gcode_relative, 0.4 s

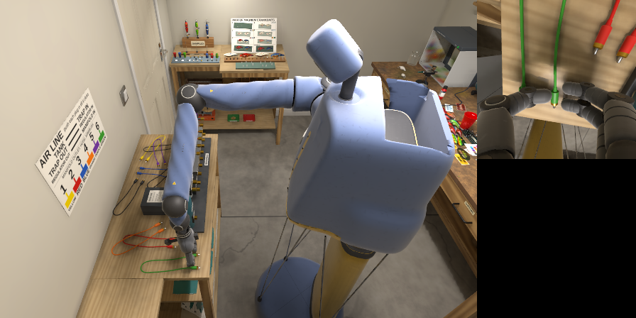R 532 270 860, -6 -3 -100, 44 -90 0, 15, tips 0 -19 157, 15 18 159, -15 19 159. Base. Camera 143 859 2076, 21 -70 -69, -96 -28 0

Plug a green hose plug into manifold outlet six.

G91 G1 X5.9 Y-16.4 Z0.3 A0.0 B0.0 C-1.3 S20.3
